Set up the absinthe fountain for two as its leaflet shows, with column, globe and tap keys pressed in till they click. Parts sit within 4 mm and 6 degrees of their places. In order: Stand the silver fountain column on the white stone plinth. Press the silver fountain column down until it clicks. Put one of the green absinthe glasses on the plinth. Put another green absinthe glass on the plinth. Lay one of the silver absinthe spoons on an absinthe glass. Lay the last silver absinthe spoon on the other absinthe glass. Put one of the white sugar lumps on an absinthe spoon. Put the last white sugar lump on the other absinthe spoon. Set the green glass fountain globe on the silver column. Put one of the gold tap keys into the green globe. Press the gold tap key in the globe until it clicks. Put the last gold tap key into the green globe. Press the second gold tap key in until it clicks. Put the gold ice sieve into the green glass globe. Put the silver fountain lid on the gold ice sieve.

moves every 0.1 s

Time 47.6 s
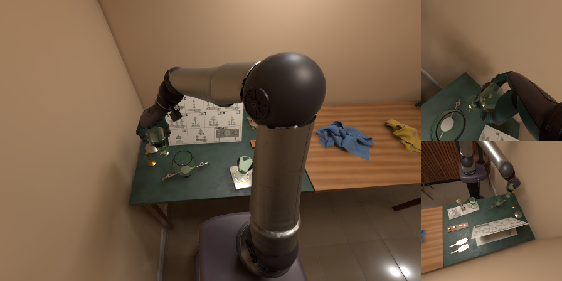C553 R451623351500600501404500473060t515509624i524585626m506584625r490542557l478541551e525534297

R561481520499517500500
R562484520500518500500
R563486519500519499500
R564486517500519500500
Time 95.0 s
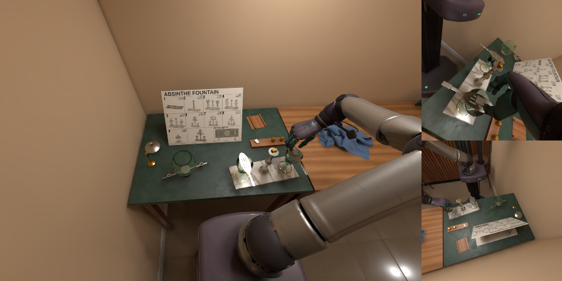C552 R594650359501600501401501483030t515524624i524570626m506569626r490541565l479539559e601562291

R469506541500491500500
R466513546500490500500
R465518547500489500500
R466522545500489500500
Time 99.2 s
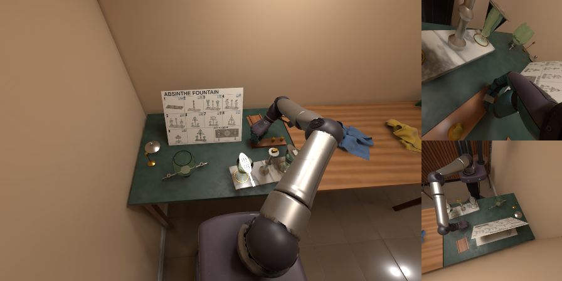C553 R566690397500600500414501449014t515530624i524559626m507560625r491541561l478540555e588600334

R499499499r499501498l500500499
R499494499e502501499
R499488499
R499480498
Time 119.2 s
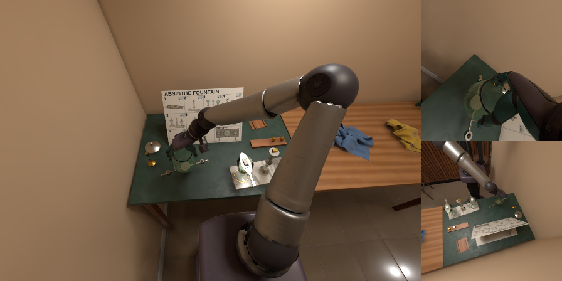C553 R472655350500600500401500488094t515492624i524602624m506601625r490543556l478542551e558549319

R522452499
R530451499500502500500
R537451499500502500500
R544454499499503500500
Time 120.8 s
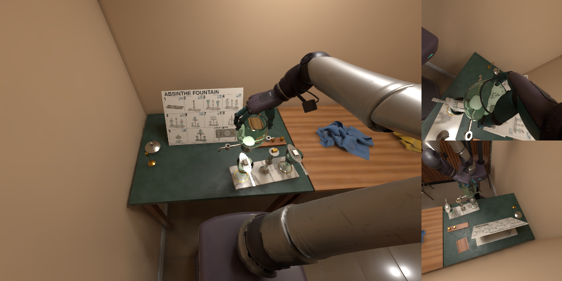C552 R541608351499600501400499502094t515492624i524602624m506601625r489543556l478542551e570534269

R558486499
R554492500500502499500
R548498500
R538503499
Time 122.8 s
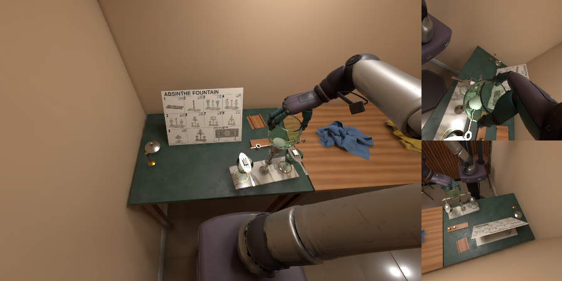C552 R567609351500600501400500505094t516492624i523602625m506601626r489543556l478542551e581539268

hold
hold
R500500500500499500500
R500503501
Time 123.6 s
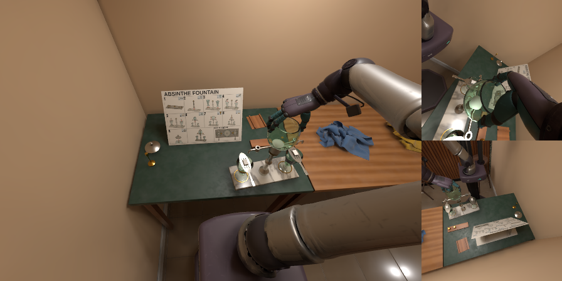C553 R568613351500600500400500503094t515492624i523602625m506601626r489543556l478542551e582540270

hold
hold
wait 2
R499501499
R499505499
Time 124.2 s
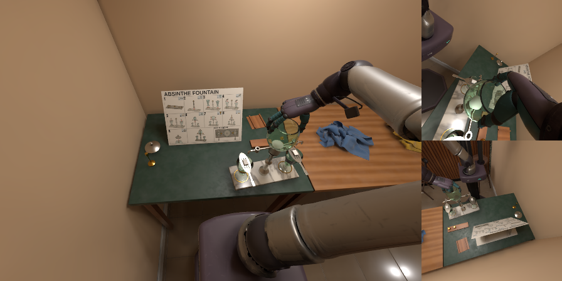C552 R568614351500600501400500503094t515492624i523602625m506601626r489543556l478542551e583541270

R499508499
R500509499
R500509499
R500512500
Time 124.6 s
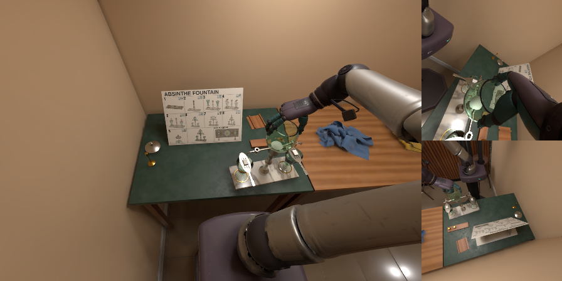C552 R568616352500600501400500503095t515492624i524602625m506602626r489543556l478542551e584541271

R500517500
R500521500t501537501i499479503m500484500
R500522500
hold
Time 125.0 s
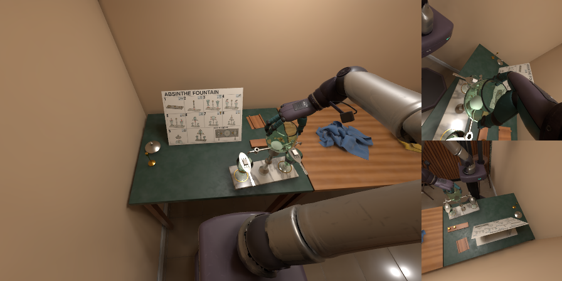C552 R568618352500600502400500503095t515492623i524602624m506602625r489543555l478542551e585542272

hold
hold
R500513500
R500508500
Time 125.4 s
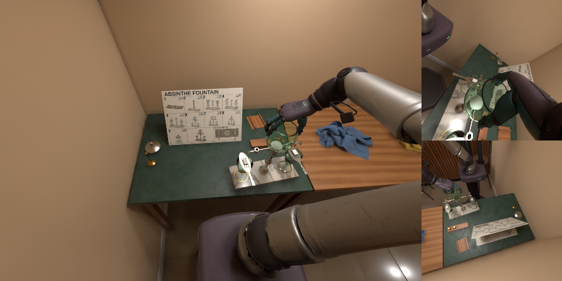C552 R568618352499600502400499503096t514492623i524603624m506602625r489543555l478542551e585542271

R500502501
R500497500
R500493500
R500490500
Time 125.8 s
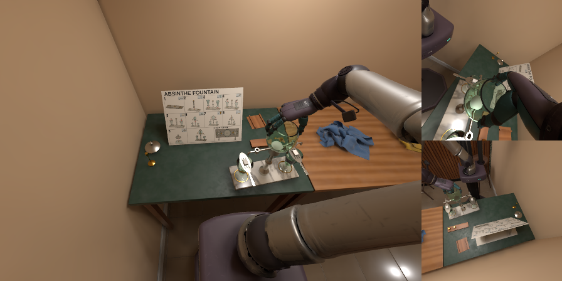C552 R568617351500600501400500503095t515492624i525603624m506602625r489543556l478542551e584541270

hold
hold
hold
R499493499t500519502i499490502m500492500
Rt500499500i500499500m500499500
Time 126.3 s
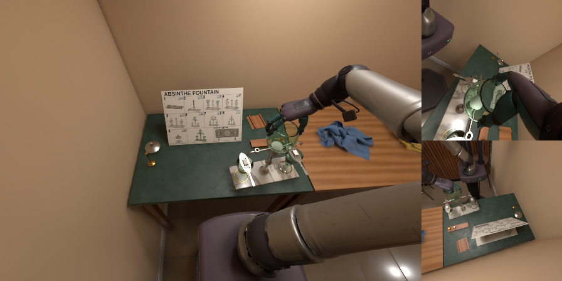C553 R568617351500600500400500503095t515492624i525603624m506602625r489543556l478542551e584541270

Rt500498500i500502500m500502500
Rt500496499i500504499m500504500
hold
Ri499502500m500501500r500499502l500499501
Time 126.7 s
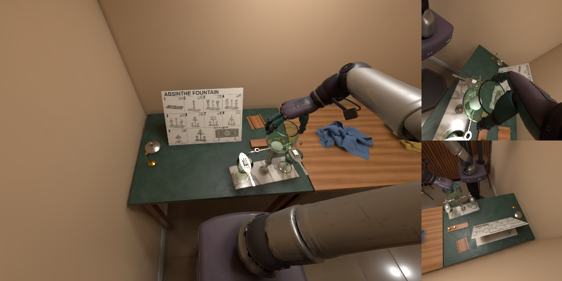C552 R568615351500600501400500503096t515488623i525607624m506606625r489543556l478542551e583541270

Ri499500500r501497503l501497503
Rt500500501i499498501r500499505l500499504
Rr500499503l501499503
Rr500501505l500501504
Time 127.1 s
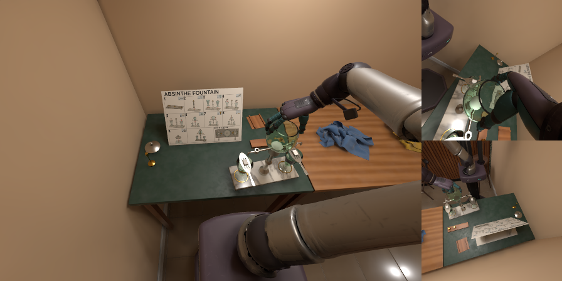C552 R568615351500600501400500503096t515488623i524606624m506605625r490541560l478540555e583541270

Rr500499505l501499504
Rr500499505l501499504
Rr500500502l500500502
Rr500500501l500500501
R500496500
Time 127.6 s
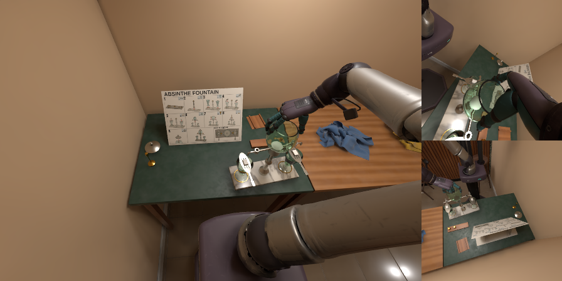C552 R568615351500600501400500503096t515488623i524605624m506605625r490541566l478539559e583541270

R500489500
R500482499
R499478499
R499476499
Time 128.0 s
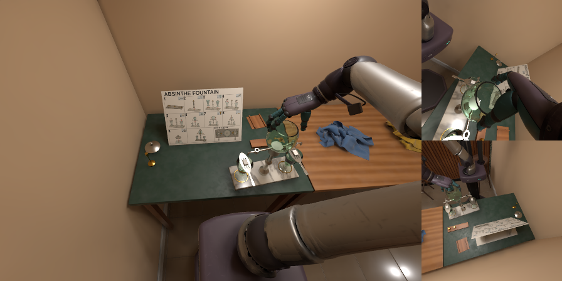C552 R568610351500600501400500503096t515488623i524605624m506605625r490540566l478539560e582540270

R499475499
R500476499
R500478499
hold
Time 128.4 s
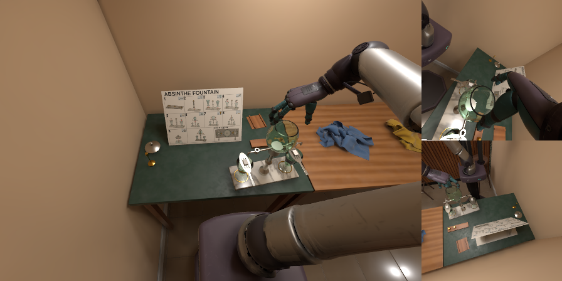C552 R568602351500600501400500503096t515488623i524605624m506605625r490540566l478539560e579538269

R499497499
R499505499
R499507499
R500505499
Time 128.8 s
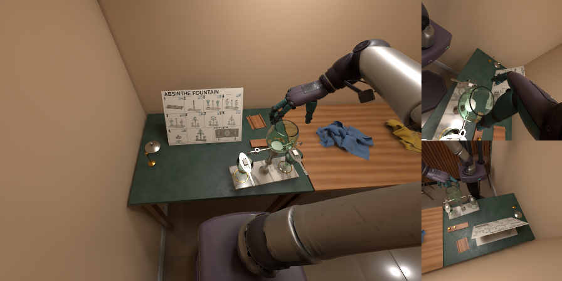C552 R568602351500600500400500503096t515488623i524605624m506605625r490540566l478539560e579538269

R500503499
hold
hold
hold
hold
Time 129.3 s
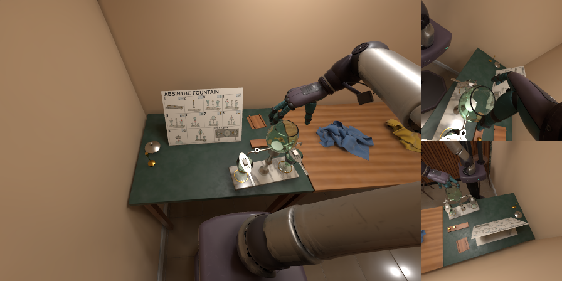C552 R568603351500600501400500503096t515488623i524605624m506605625r490540566l478539560e579538269

R501499500 B499501500
R502499502 B498502500
R503499503 B496503500
R505500505 B495505500
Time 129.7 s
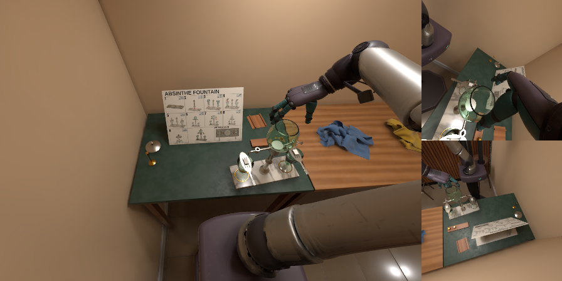C553 R569603352500600500400500503096t515488623i524605624m506605625r490540566l478539560e580539270

R507500506 B494507500
R508500508 B493508500
R508499509 B492509501
R510499510 B491510501
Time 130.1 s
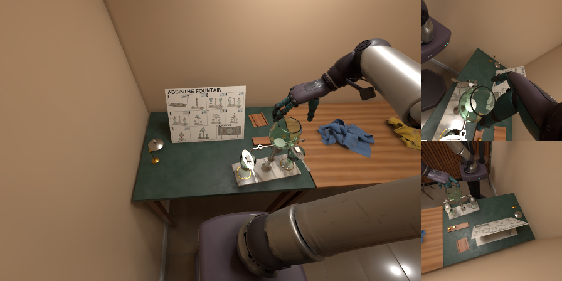C552 R572603356499600500400499503096t515488623i524605624m506605625r490540566l478539560e583541273

R511499511 B490511500
R512499512 B489511500
R513500513 B489511500
R513500513 B489511500
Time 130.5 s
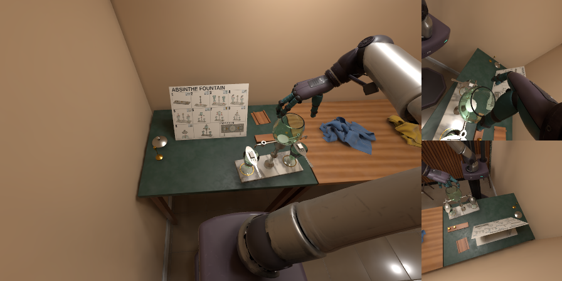C552 R576603360500600500400499503096t515488623i524605624m506605625r490540566l478539560e587544277

R513500513 B489512500
R512499513 B489512501
R512499512 B490511501
R511499511 B491510500
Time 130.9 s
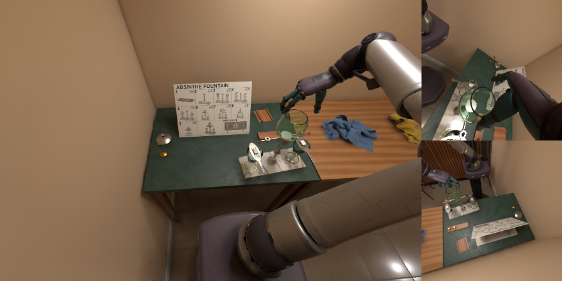C552 R581603366499600500400499503096t515488623i524605624m506605625r490540566l478539560e591547283

R511500511 B492509500
R510500509 B492508500
R508500508 B493507500
R506499506 B494506500
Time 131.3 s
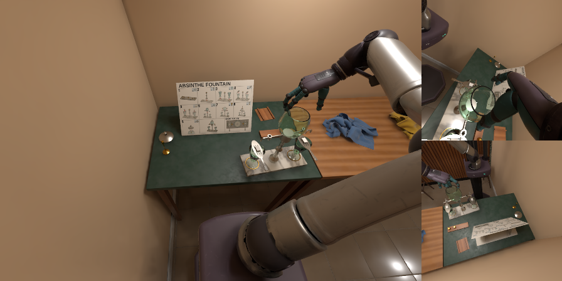C552 R584603369500600500400500503096t515488623i524605624m506605625r490540566l478539560e592550286

R504500504500501500500 B496504500
R503499503 B498503500
hold
hold
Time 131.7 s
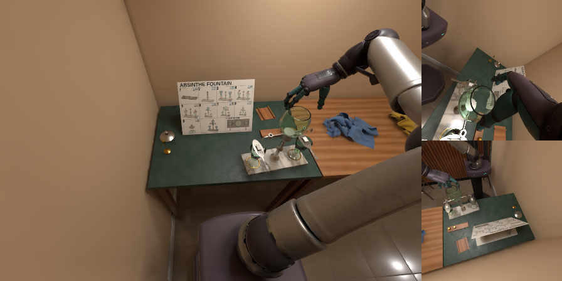C553 R586603370499600500400499504096t515488623i524605624m506605625r490540566l478539560e593551288

hold
hold
hold
R500491501t500503501i499496501m500497500
R502484505500502500500t500511501i499486501m500488500
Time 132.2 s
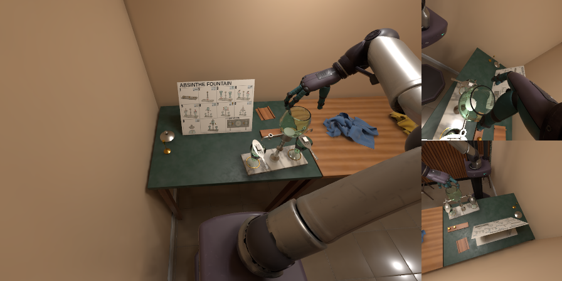C553 R586602371499600500400499504096t515489623i524604625m506605625r490540566l478539560e592551288

R508484518500504500500t500512501i500486501
R514491531500506500500t499512500i500490500m500488500
R519505544500511500500t499511500i500490500m500488500
R522517550500515500500t500512500i500490500m500488500
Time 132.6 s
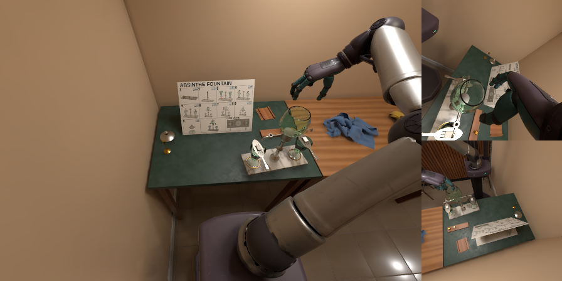C552 R590599380499600500401499512069t515504624i524588626m506589625r490540566l478539560e593556297

R523527552500517499500t500513500i500490500m500488500
R523534551500518499500t500511500i500489500m500488500
R521541547501519499500t500510500i500490500m501489500
R519547542501519499500t500508500i500494500m501495500
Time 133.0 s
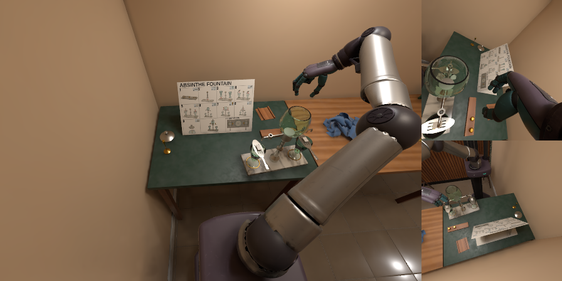C553 R598610399499600499406500533040t515518625i524574626m506573626r490540566l478539560e594568312

R516553536501519499500t500503500i500497500m500497500
R514557530501519499500t500499500i500498500
R511561524501519499500t501505499i500496499m500496499r500500499l501500499
R509564519501519500500t500502500i500500499m500499500r500500501l501500500
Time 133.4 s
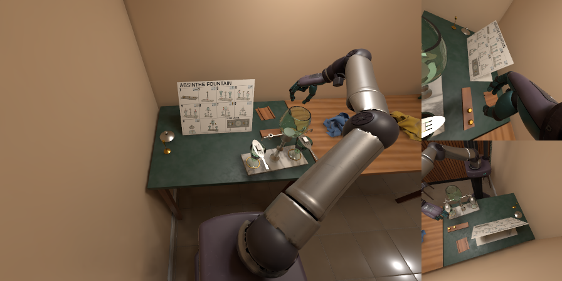C553 R603627410500600500414500551034t515521625i524570626m506571625r490540566l478539560e596578317

R507565515501519500500i500501500r500500501
R505566511501519500500
R503566508501519499500m500501500e513518497
R502566505501518499500
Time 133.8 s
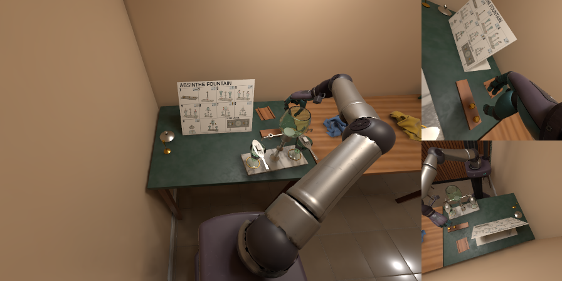C553 R606654416499600499430500572032t515524625i524571626m506570625r490540567l479539560e600584317

R502559503501515499500
R501550501501511499500
R500538500
R499527499500503500500
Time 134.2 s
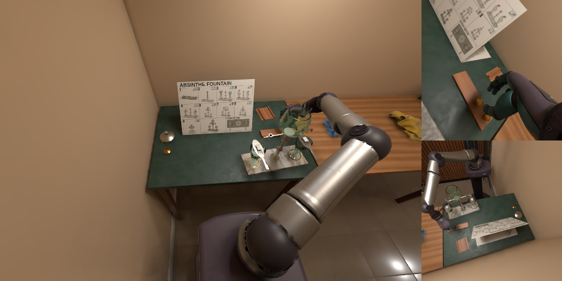C553 R607673417500600500442500581032t515523625i524571626m506570625r490540567l479539560e602590317

R499517499
R499510499
R499505499
hold
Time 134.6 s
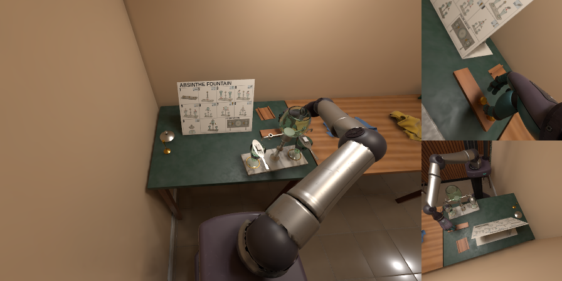C553 R607678417500600500442500582032t515523625i524571626m506570625r490540567l479539560e603593318

hold
hold
R499505498501501500500
R499511498
R499516498
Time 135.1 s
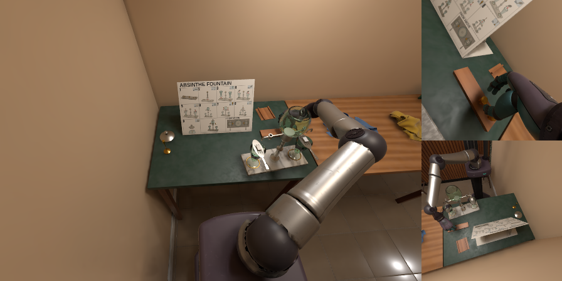C553 R607680417500600500443500582032t515523625i524571626m506570625r490540567l479539560e603594318

R499517499
R499514499
R499510499
R499505499
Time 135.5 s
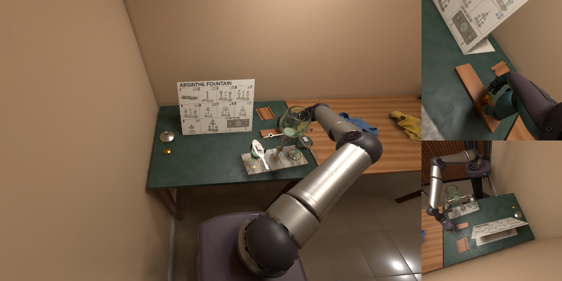C553 R607685417500600500443500582032t515523625i524571626m506570625r490540567l479539560e603597318

hold
hold
hold
Rt500506500i500494500m500495500
hold
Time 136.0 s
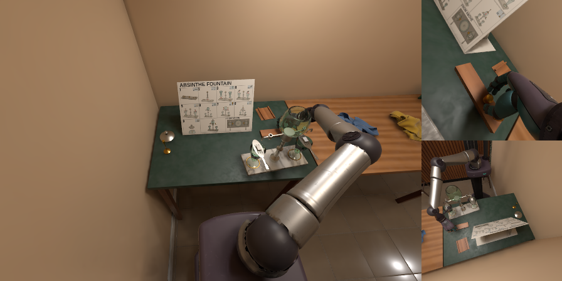C553 R607686417500600500443500582030t515525625i524569626m506569625r490540567l479539560e603598319

Rt500506500i500494500m500495500
Rt500505500i500494500m500495500
Rt500505500i500494500m500495500
Rt500501500m500495500
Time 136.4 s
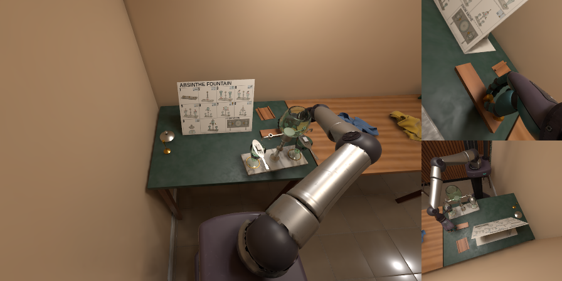C553 R607686417500600500443500582017t515530625i524562626m506562626r490540567l479539560e603598319

Rt500506498i500496499m500498499r500500499
Rt502518494i499492497m500494497r500500497l500501498
Rt503528489i498488495m499490494l500500497
Rt504529488i497486494m499487494r500500497
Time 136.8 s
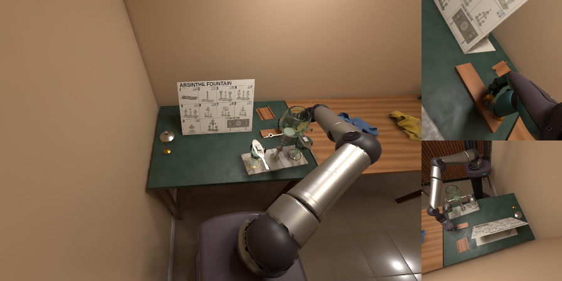C553 R607686417500600500443500582013t515533624i524560625m506561625r490540564l479539557e603598319

Ri497485494r500500497l501500497
Rr500500497
Rr500500497l501501498
Rr500500497l500500498
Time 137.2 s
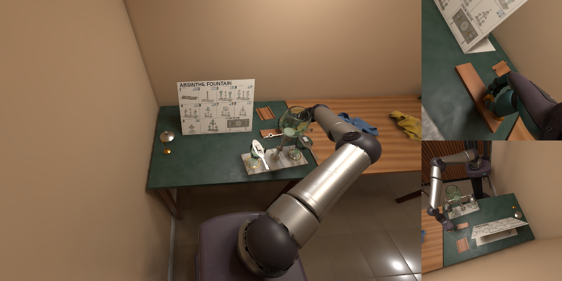C553 R607686417500600500443500582012t515533624i525560625m506561625r490540560l479540555e603598319

hold
Rr500501497l500500498
hold
hold
Rm500487494r500501499l500501499
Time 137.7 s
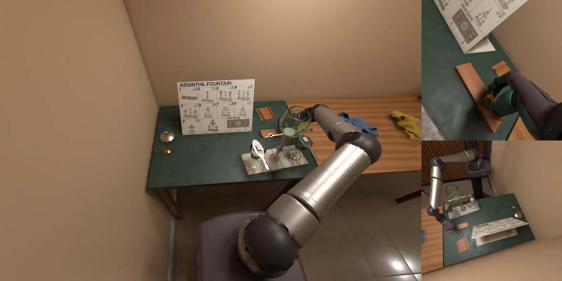C553 R607686417500600500443500582012t515533624i525560625m506561625r490541557l479540552e603598319

hold
R499498499
Rt504527489r499501499l500501499
hold
hold
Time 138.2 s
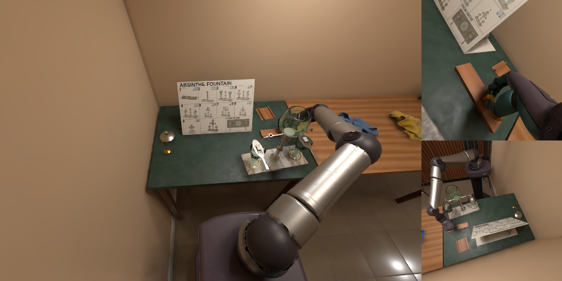C553 R607686417500600500443500582012t515533624i525560625m506561625r490542556l478541551e603598319

R499494499
R499488499
R499484499
R499481499
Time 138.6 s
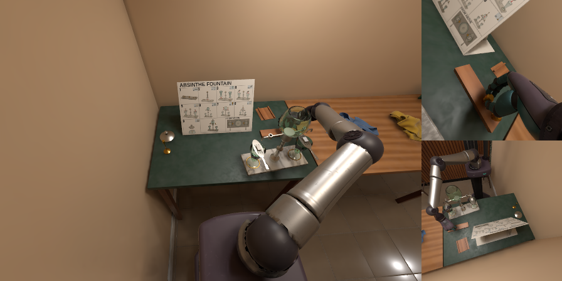C553 R606683417500600500443500582012t515533624i525560625m506561625r490542556l478542551e603596318

R499476499
R499469499500501500500
R499458498500502500500
R499448497500503500500
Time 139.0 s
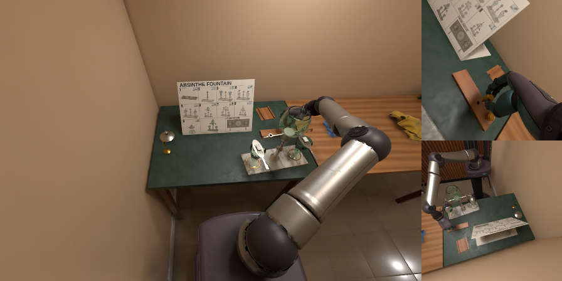C553 R606673417500600500444500583012t515533624i525560625m506561625r490542556l478542551e602589316

R499441496500504500500
R499438495500504500500
R499436494500505500500
R499435493500505500500
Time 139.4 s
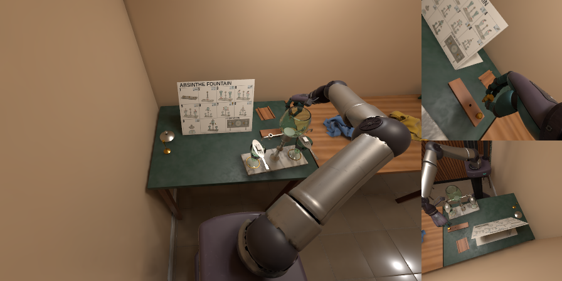C553 R607652416500600501448500586012t515533624i525560625m506561625r490542556l478542551e599576312

R498436491500505500500
R498436489500505500500
R498437484500505500500
R498439479500505500500
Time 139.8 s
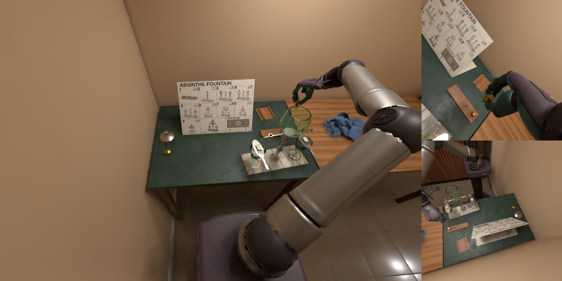C553 R606629412500600501454499589012t515533624i525560625m506561625r490542556l478542551e594563306

R498445470500505500500
R498454462500505500500e489468463
R498474451499505501500t505527489i496484494r500501500
R498493444499505501500
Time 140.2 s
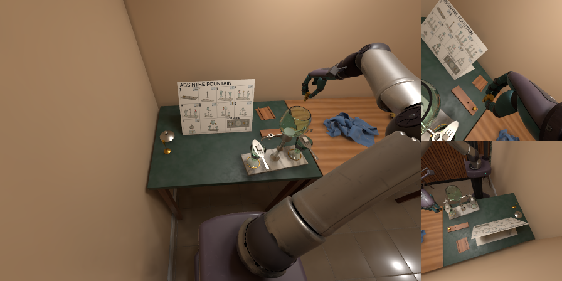C553 R606613402500600501459499591012t515533624i525560625m506561625r490542556l478542551e590551293

R497509442499505500500
R497517445500504500500
R497521453500503500500
R498522463
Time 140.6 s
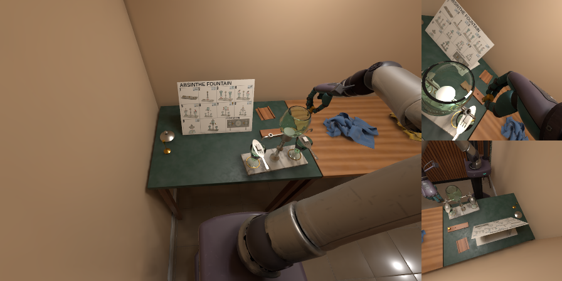C552 R605616383500600501464499593013t515533624i524560625m506561625r490543556l478542551e586543278

R499519475500501500500
R499516485
R499512492
R499508496
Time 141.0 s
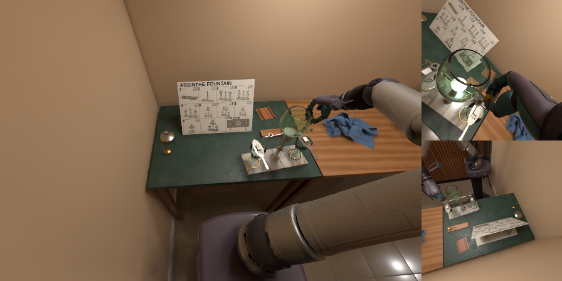C552 R605624375500600501466499594013t515533624i524560625m506561625r490543556l478542551e585542273

R500504498
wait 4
R499499499
hold
hold
R499501498501501501500
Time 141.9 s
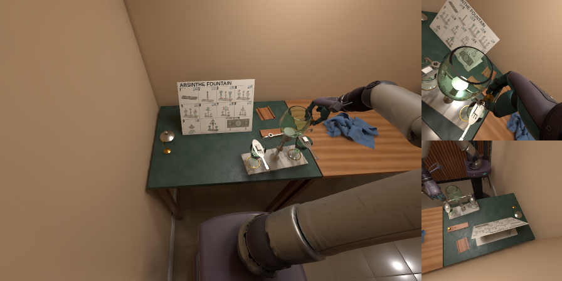C552 R605625374500600501466499594013t515533624i524560625m506561625r490543556l478542551e586543273

R500503498
R500505498502500501500
R500506498
R499507498
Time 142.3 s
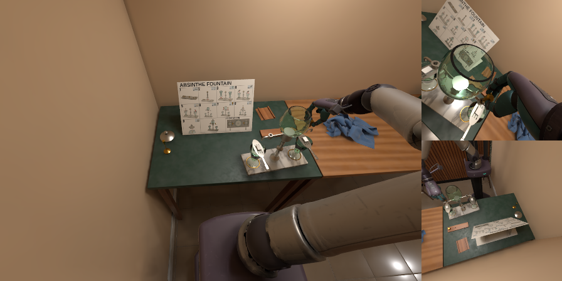C552 R605627374499600502466498594013t515533624i524560625m506561625r490543556l478542551e587543272

R499507499
R499505499
hold
R499500499
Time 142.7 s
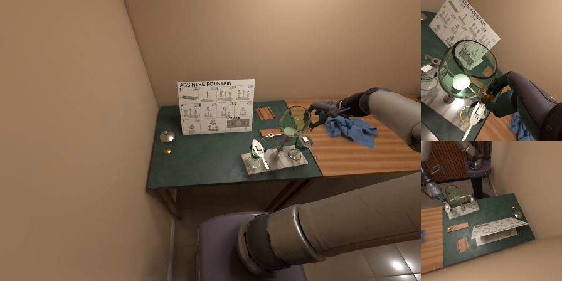C552 R605629374499600502466497594013t515533624i524560625m506561625r490543556l478542551e588544272

hold
hold
R499501499
R499503499
